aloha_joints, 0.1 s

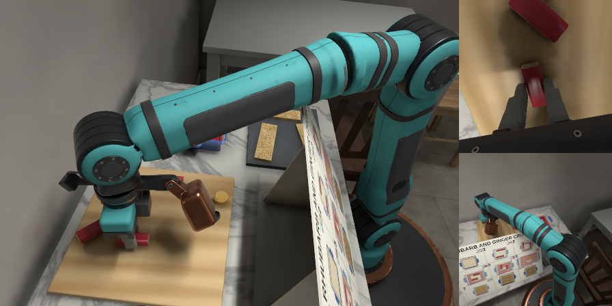R joints -30 10 92 1 80 -161, 658 354 40, -3 0 -100, 20 -98 0, 23. Base. Camera 466 681 606, 5 -72 -69, -99 -15 7
[-0.531, 0.181, 1.599, 0.014, 1.388, -2.816, 0.21, 0.000, 0.000, 0.000]

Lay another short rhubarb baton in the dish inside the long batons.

[-0.524, 0.172, 1.560, 0.013, 1.437, -2.805, 0.15, 0.000, 0.000, 0.000]
